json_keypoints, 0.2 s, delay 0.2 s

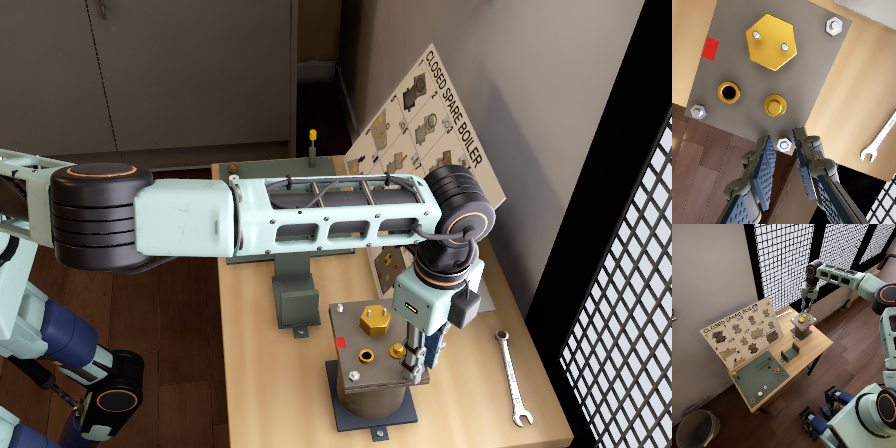R 648 -176 939, 0 0 -100, 74 67 0, 22. Base. Camera 458 -718 1735, 8 71 -70, 100 -7 5
{"arm": {"points": [647.6, -176.2, 1058.7, 632.3, -190.4, 938.7, 663.7, -162.1, 938.8]}, "base": [0.0, 0.0, 0.000]}

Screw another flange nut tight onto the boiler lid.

{"arm": {"points": [647.6, -175.7, 1057.2, 640.6, -195.4, 937.2, 655.2, -155.7, 937.3]}}
